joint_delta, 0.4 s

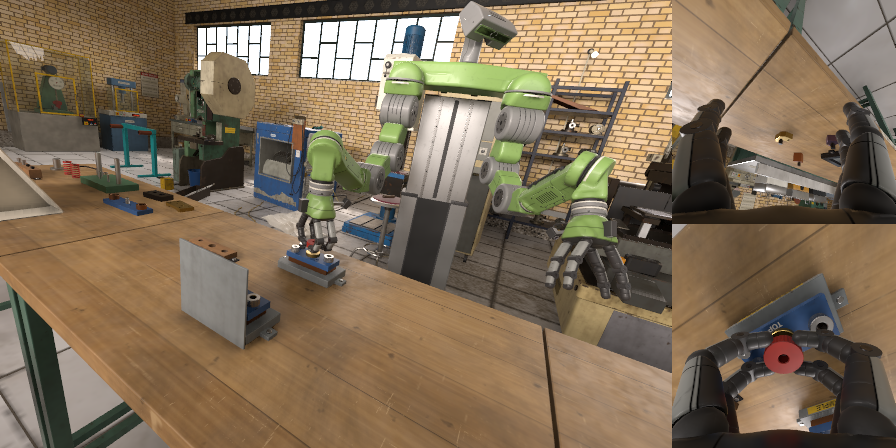R joints 13 17 38 59 117 151 58, 571 -307 66, 0 0 -100, 69 73 0, 18, tips 18 -18 129, 18 16 129, -18 16 129, -18 -16 130. L joints 10 -14 69 66 37 -114 -37, 589 290 130, 46 9 -88, -41 90 -13, 126, tips 18 75 147, 18 -75 147, -18 -74 147, -18 74 146. Torso joints 732. Base. Camera 1269 -90 375, -93 -22 -30, -27 95 13

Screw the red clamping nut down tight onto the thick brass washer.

R501544393589445568963485t500506497i500488494m500488494r500512493 L501500500500501500500500t500500500i500500500m500501500r500500500 B500500500
